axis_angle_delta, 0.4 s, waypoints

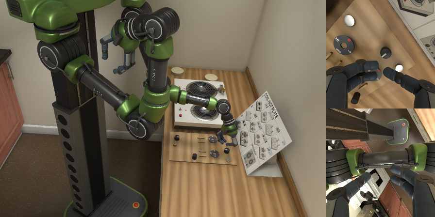R 302 -214 1598, -47 -1 -88, 88 0 -47, 40, tips 0 -29 145, 12 28 146, -12 28 146. L 589 358 930, -1 1 -100, 96 -27 -1, 9, tips 0 13 129, 12 -12 130, -12 -13 130. Base. Camera 830 -824 2049, -38 69 -62, 85 52 6

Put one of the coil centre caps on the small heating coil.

right position: 0.1 0.0 0.0; rotation: 0.46 0.89 -0.04 0.1; gripper: 4.0; thumb: 0.0 0.0 0.0; index: 0.0 0.0 0.0; middle: 0.0 0.0 0.0
left position: 4.7 -4.2 -1.8; rotation: 0.05 0.25 -0.97 3.8; gripper: 3.0; thumb: 0.0 1.0 0.0; index: 0.0 -1.1 0.0; middle: 0.0 -1.0 0.0
base: 0.0 0.0 0.0
